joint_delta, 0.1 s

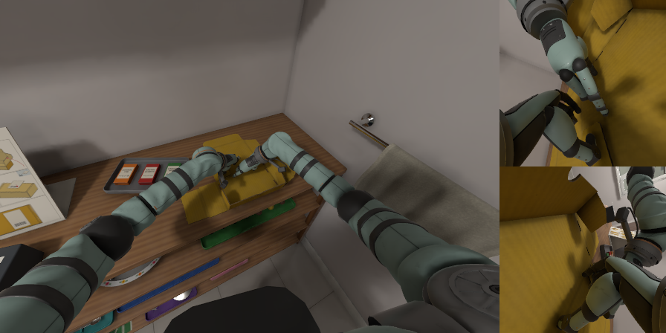R joints 46 28 -29 70 99 -78 -68, 571 -111 874, 42 11 -90, -22 97 2, 52, tips 14 -7 102, 13 80 106, 6 36 62. L joints 60 11 -51 59 48 -50 11, 605 -60 872, 31 6 -95, -57 81 -13, 27, tips 13 -11 91, 13 -66 91, 5 -37 62. Torso joints 291. Base. Head -13 43. Camera 110 -20 1420, 66 -17 -74, -23 -97 2

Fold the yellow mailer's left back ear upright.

R501492500478501501483499t503500500i503498501m500500500 L502496499488500509494499t500499500i500500500m500500501 B500500500
